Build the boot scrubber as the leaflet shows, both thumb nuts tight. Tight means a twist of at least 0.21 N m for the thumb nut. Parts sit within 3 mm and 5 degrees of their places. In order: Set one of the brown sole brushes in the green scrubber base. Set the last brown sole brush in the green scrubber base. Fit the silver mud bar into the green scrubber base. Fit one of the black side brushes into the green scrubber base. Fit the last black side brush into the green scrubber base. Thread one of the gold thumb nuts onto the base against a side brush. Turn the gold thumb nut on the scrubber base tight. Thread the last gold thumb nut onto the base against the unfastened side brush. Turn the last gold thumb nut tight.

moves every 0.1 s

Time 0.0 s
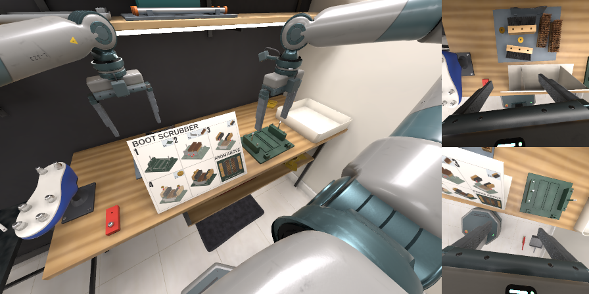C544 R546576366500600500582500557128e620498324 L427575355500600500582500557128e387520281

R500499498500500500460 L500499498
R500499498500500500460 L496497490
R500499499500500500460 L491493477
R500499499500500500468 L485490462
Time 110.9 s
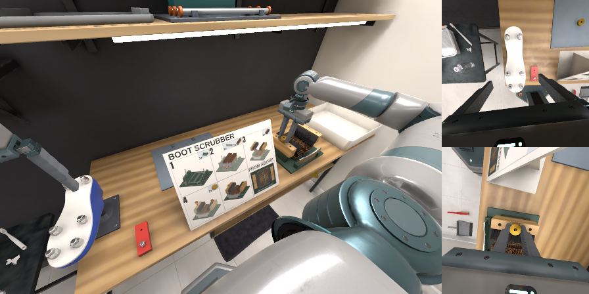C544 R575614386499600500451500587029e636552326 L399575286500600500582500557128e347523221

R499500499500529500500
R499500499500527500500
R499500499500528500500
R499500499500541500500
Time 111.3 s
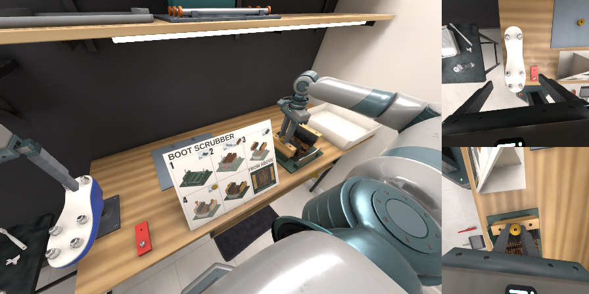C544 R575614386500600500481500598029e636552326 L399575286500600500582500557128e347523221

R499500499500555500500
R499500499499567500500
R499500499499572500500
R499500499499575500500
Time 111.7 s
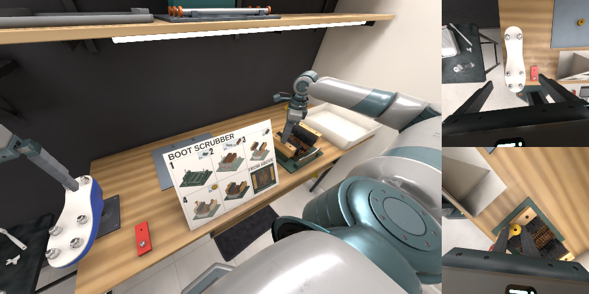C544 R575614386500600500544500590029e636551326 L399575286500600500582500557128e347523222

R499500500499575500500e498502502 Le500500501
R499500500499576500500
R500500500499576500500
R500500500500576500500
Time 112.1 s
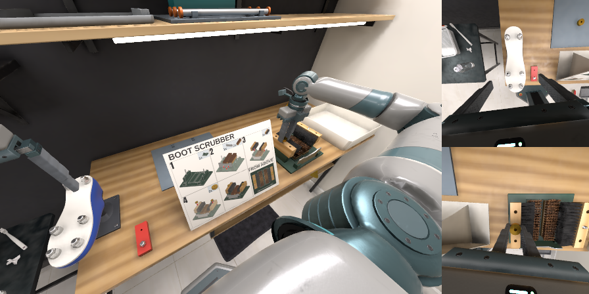C544 R575614386500600500596500529029e636552327 L399575286500600500582500557128e347523222

R500500500500576500500
R500500500500576500500
R500500500500576500500
R500500500500576500500
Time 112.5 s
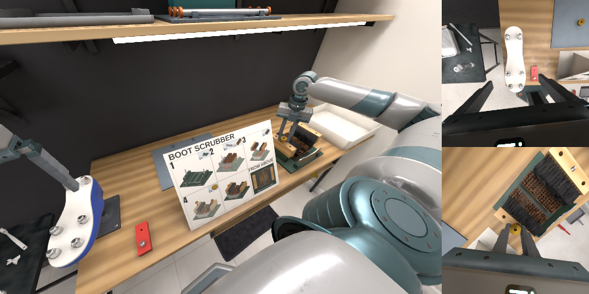C544 R575615386500600500586500450029e636552327 L399575286500600500582500557128e347523222

R500500500500576500500e499501500
R500500500500576500500
R500500500500576500500
R500500500500576500500
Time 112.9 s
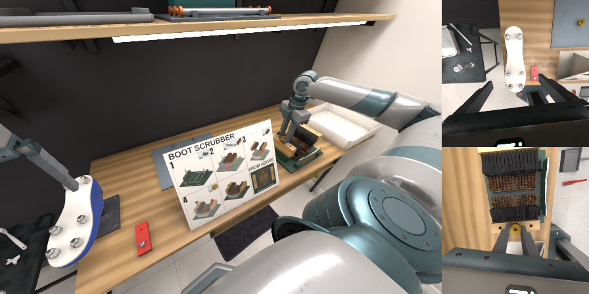C544 R575614386500600500522500402029e636551327 L399575286500600500582500557128e347523222

R500500500500572500500
R500500499500553500500
hold
R500500499500513500500
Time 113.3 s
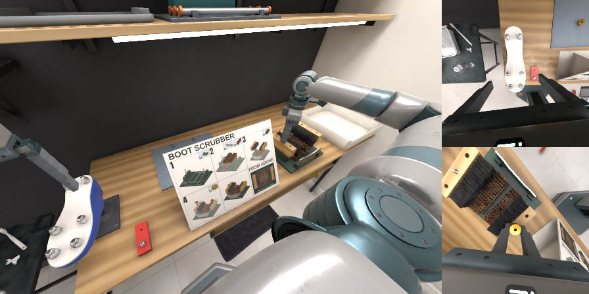C544 R575614386500600500462500407029e636551327 L399575286500600500582500557128e347523222

hold
hold
hold
R500499499
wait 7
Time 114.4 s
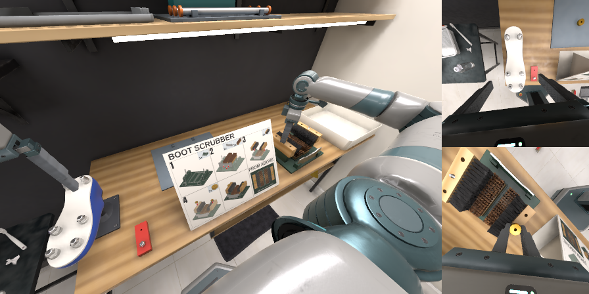C544 R575614386500600500456500410029e636551326 L399575286500600500582500557128e347523221

R500499499500499500513
R500499499500492500500
R500499499500485500500
R500499499500479500500
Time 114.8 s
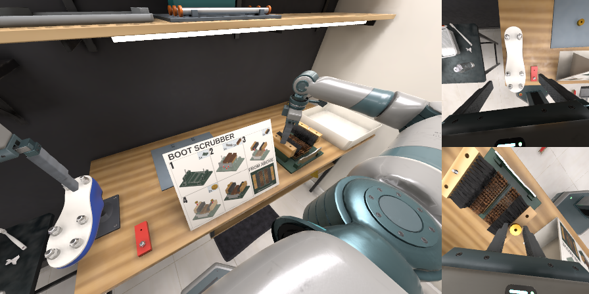C544 R575614386500600500465500406042e636551326 L399575286500600500582500557128e347523221

R500498499500476500500
R500498499500475500500
R499498499500472500500
R499498498500460500500
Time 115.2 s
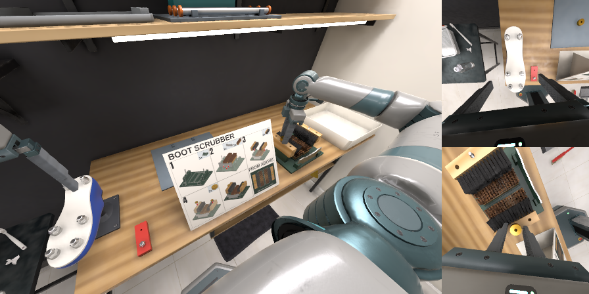C544 R575614386500600500493500400042e636551326 L399575286500600500582500557128e347523221

R499498498500445500500
R500499498501433500500
R500499499501427500500
R500499499500425500500
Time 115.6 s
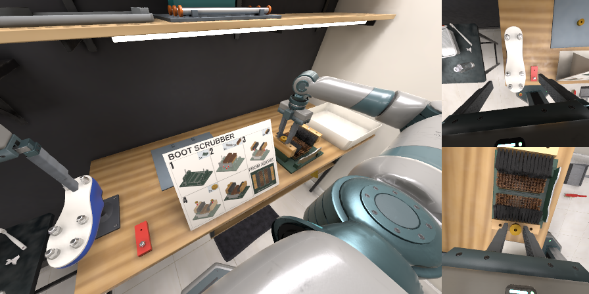C544 R575614386500600500551500414042e636550326 L399575286500600500582500557128e347523221

R500498499500424500500
R500499499500424500500e499502502
R500499499500424500500
R500499499500424500500
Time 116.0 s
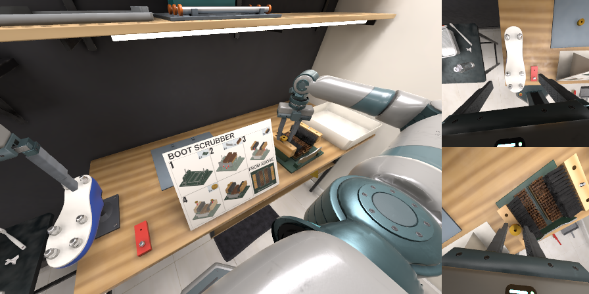C544 R575613386500600500599500490042e636550326 L399574286500600500582500557128e347523221

R500498498500424500500
R499498498500424500500
R499498498501424500500
R500499499501423500500
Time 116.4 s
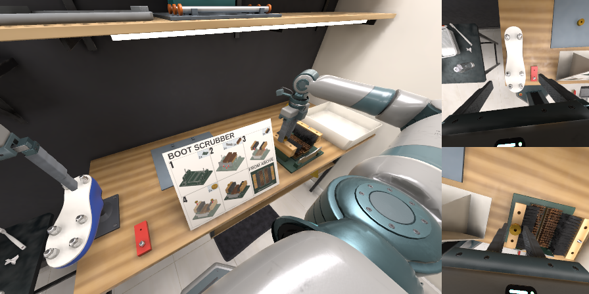C544 R575613386500600500575500566042e636549326 L399574286500600500582500557128e347522221

R500499499501423500500
R500499499500424500500e499503502 Le499501501
R500499499500424500500
R499499499500423500500
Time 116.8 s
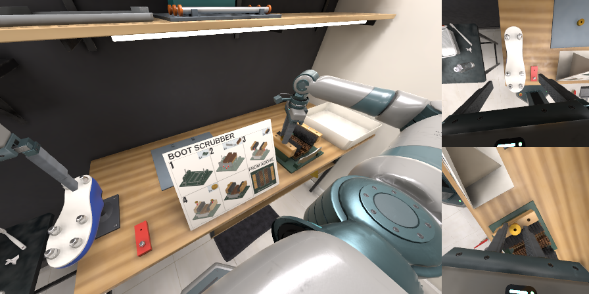C544 R575614386500600500502500600042e636550326 L399574286500600500582500557128e347523221

R500499499500422500500
R500499498501423500500
R500498498501424500500
R500498498501424500500
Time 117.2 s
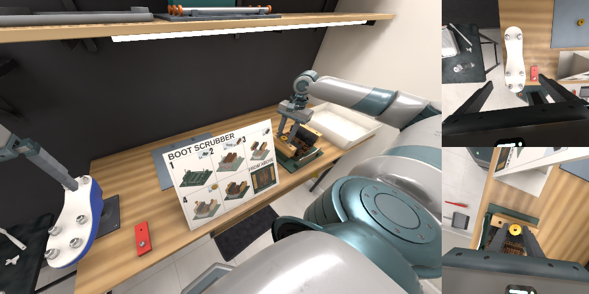C544 R575614386500600500434500575042e636550326 L399574286500600500582500557128e347523221

R500498499500424500500
R500499499500424500500
R499499499500423500500e499503502 Le500500501
R499499499500423501500
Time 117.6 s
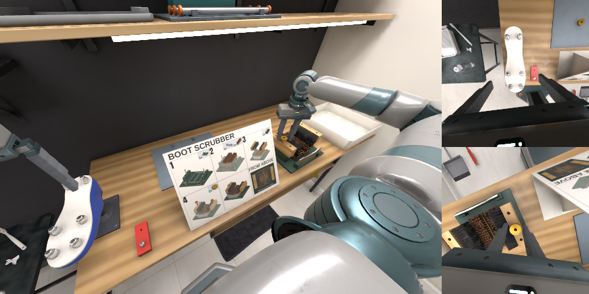C544 R575614386500600500400500491042e636550326 L399574286500600500582500557128e347523221

R499498499501431501460
R500499499500470500460
R500499498500515500471
R500499498500550500500
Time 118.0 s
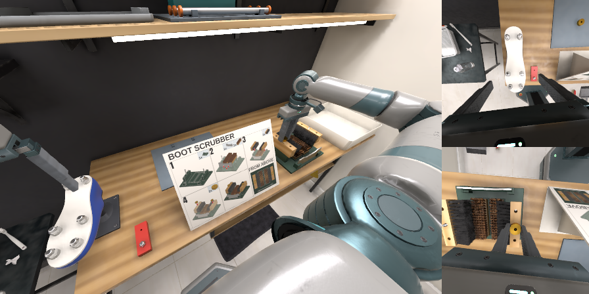C544 R575614386500600500409500458029e636551326 L399575286500600500582500557128e347523221

R500499498500568500500
R500499498500574500500
R500499498500575500500
R500499498500576500500
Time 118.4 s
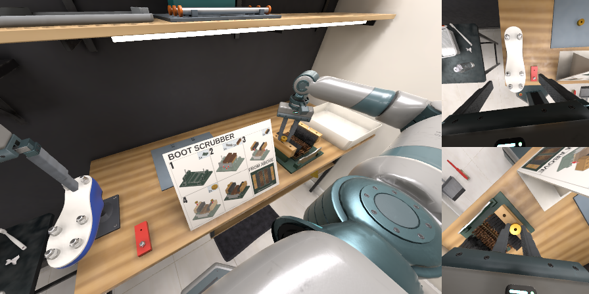C544 R575614386499600500405499532029e636550326 L399575286500600500582500557128e347523221

R499499498499576500500
R499499498499576500500e498503503 Le500500501
R499499499499576500500
R499499499499576500500
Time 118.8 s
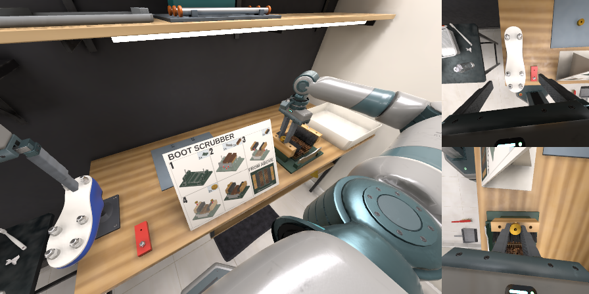C544 R575614386499600500469500595029e636551326 L399575286500600500582500557128e347523221

R499499499499576500500
R499499499499576500500
R499499499499576500500
R499499499499577500500
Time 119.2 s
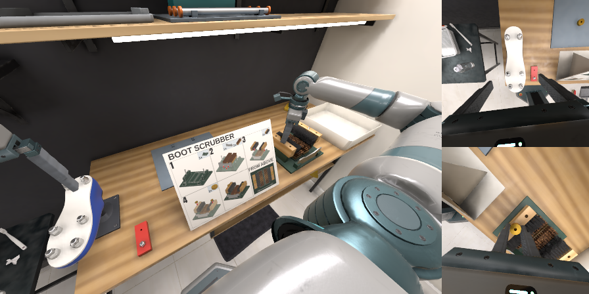C544 R575614386500600500540500591029e636551326 L399575286500600500582500557128e347523221

R499499500499577500500
R499499500499577500500
R499499500499576500500e498502503
R499499500500576500500
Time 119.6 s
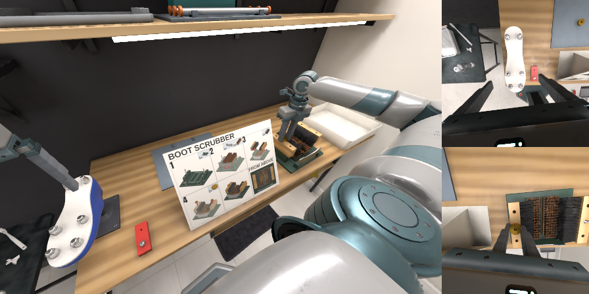C544 R575614386500600500598500521029e636550326 L399574286500600500582500557128e347523222

R499499500500576500500
R500499500500576500500
R500499500500576500500
R500499500500576500500
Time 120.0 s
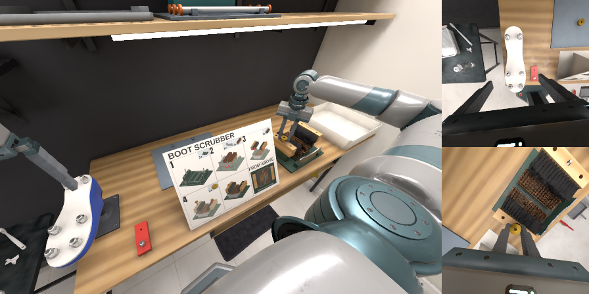C544 R575613386500600500587500451029e636550326 L399574286500600500582500557128e347523222

R500499500500577500500
R500499500500577500500
R500499500500577500500e499503502 Le499501501
R501499500500576500500
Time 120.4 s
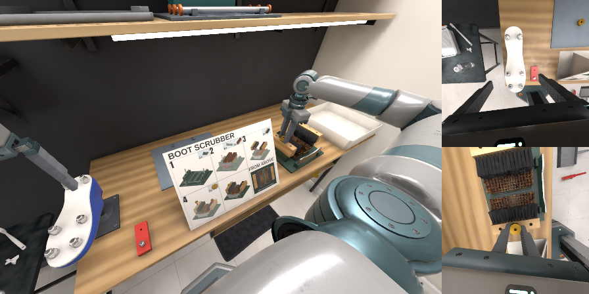C544 R575614386500600500514500401029e636550326 L399574286500600500582500557128e347523221

R501499500500574500500
R501499500500556500500
R501499499500532500500
hold
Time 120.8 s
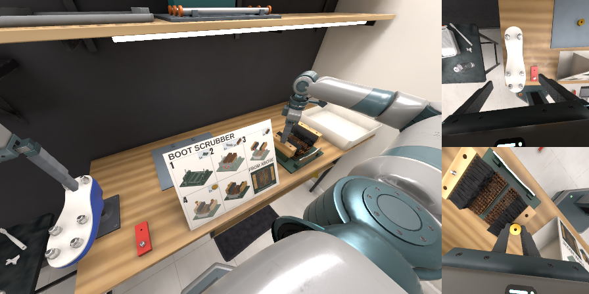C544 R575614386500600500460500408029e636551326 L399575286500600500582500557128e347523222

hold
hold
hold
R501499499500477500513
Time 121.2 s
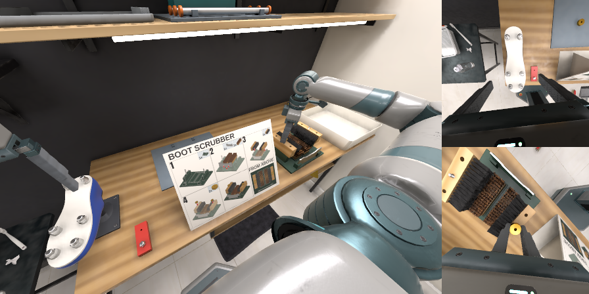C544 R575614386499600500456500410029e636551326 L399575286500600500582500557128e347523221

R501499499500454500500
R500499499500435500500
R499499499500427500500
R499499499501425500500
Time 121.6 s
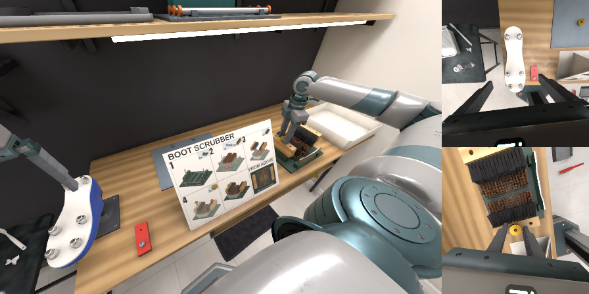C544 R575614386500600500522500402042e636550326 L399574286500600500582500557128e347523221

R499498499501424500500
R500498499501424500500e499502502
R500498499500424500500
R500499498500424500500
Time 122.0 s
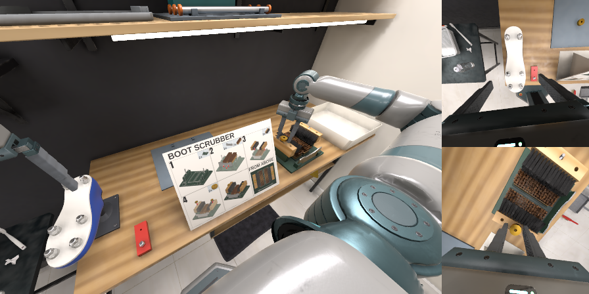C544 R575614386499600500587500450042e636550326 L399574286500600500582500557128e347523221

R500499498500424500500
R500499498500424500500
R500499499501424500500
R500499499501423500500
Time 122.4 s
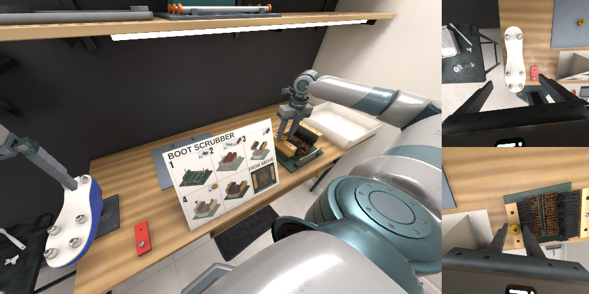C544 R575614386499600500598501520042e636549326 L399574286500600500582500557128e347523221

R499499499501423500500
R499498499500424500500
R500498499500424500500e498503502 Le499501501
R500498499500424500500 Le500497500
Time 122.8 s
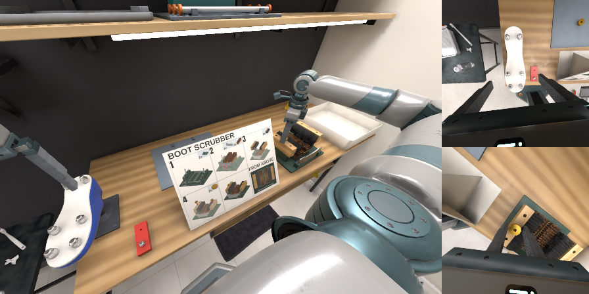C544 R575614386500600499543501590042e636549326 L399574286500600500582500557128e347523221

R500499499501423500500
R500499498501422500500
R500499498501423500500
R500499498501423500500
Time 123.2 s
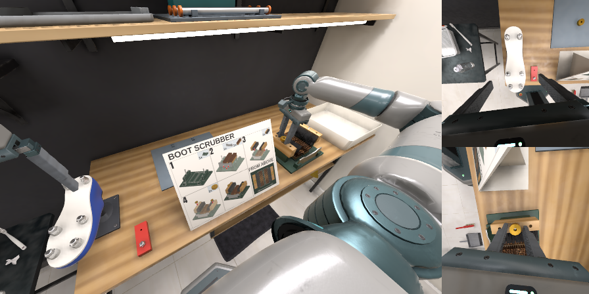C544 R575614386500600500460500592042e636550326 L399575286500600500582500557128e347523221

R500499499501423500500
R500499499501424500500
R500499499500424500500e499502502
R499498499500424500500
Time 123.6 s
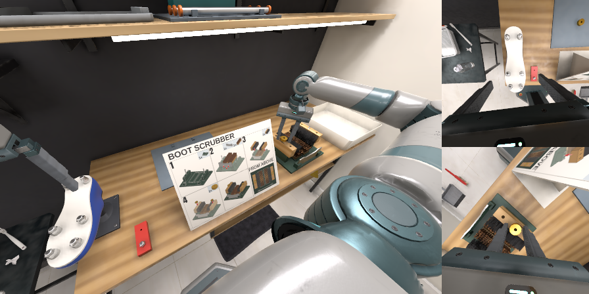C544 R575614386500600500405500532042e636550326 L399574286500600500582500557128e347523221

R499498499500424500500
R499498499500424500500
R500499498500431500460
R500499498500470500460
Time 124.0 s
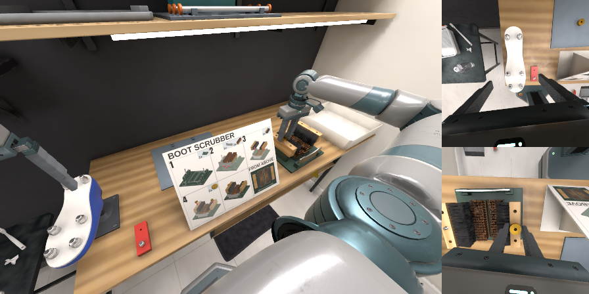C544 R575613386500600500407500462037e636550327 L399574286500600500582500557128e347522221

R500499498500515500464
R500499499500550500500
R500499499500567500500
R500499499500574500500e499503501 Le499501501
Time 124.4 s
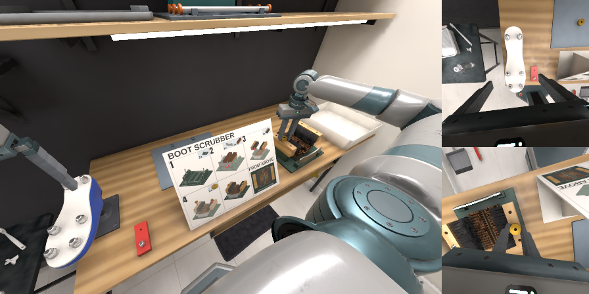C544 R575614386500600500400500501029e636549326 L399574286500600500582500557128e347522221

R500499498500576500500
R500499498500577500500
R499499498500578500500
R499499499500577500500
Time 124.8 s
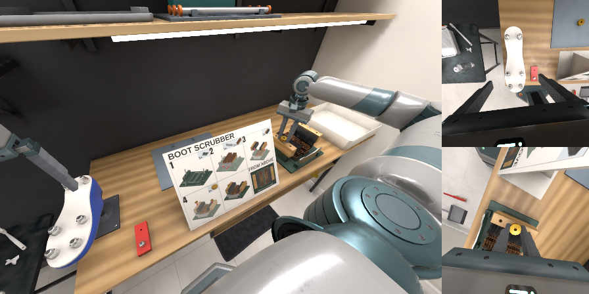C544 R575614386500600500433500575029e636550326 L399574286500600500582500557128e347523221

R499499499500577500500
R499499499500576500500
R499499499500576500500
R499499499499576500500
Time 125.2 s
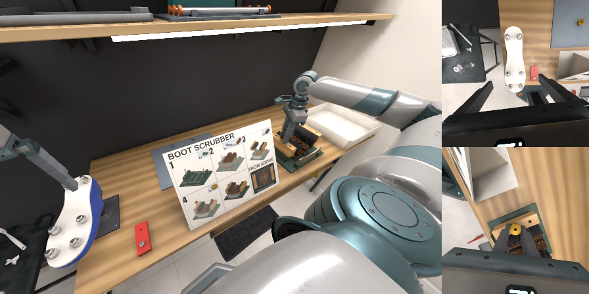C544 R575614386500600500510500599029e636550326 L399574286500600500582500557128e347523221

R499499499499576500500e498503503 Le500501502
R499499499499577500500
R499499500499577500500
R499499500499577500500
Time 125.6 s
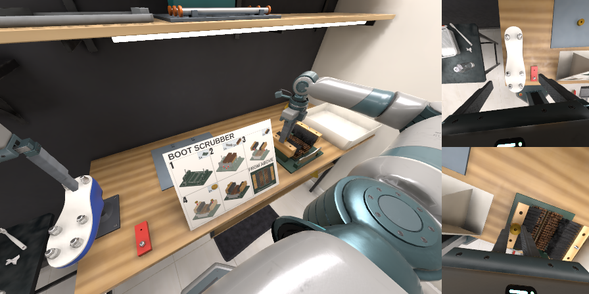C544 R575614386500600500581500559029e636551326 L399575286500600500582500557128e347523222

R499499500500576500500
R499499500500576500500
R499499500500576500500
R500499500500576500500
